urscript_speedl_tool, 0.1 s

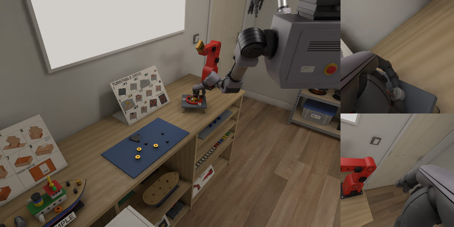R 519 247 1527, 0 100 0, -1 0 100, 96, tips 15 -12 123, 26 105 124, 5 106 125, -16 106 122, -40 102 103. L 214 832 1517, -3 100 2, 80 3 -61, 9, tips 15 -29 109, 22 -61 109, 5 -44 66, -12 -42 58, -27 -39 53. Base. Camera 891, 0 54 84, 100 0 0

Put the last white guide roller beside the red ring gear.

speedl(in_tool([0.000, 0.000, 0.000, 0.00, 0.00, 0.00]), a=5) # right
rq_move(0) # right
set_thumb([0.000, 0.000, 0.000]) # right
set_index([0.000, 0.000, 0.000]) # right
set_middle([0.000, 0.000, 0.000]) # right
set_ring([0.000, 0.000, 0.000]) # right
set_little([0.000, 0.000, 0.000]) # right
speedl(in_tool([0.000, 0.000, 0.000, 0.00, 0.00, 0.00]), a=5) # left
rq_move(236) # left
set_thumb([-0.003, 0.021, 0.004]) # left
set_index([0.000, -0.022, 0.009]) # left
set_middle([0.000, 0.000, 0.000]) # left
set_ring([0.000, 0.000, 0.000]) # left
set_little([0.000, 0.000, 0.000]) # left
set_base([0.000, 0.000, 0.00])
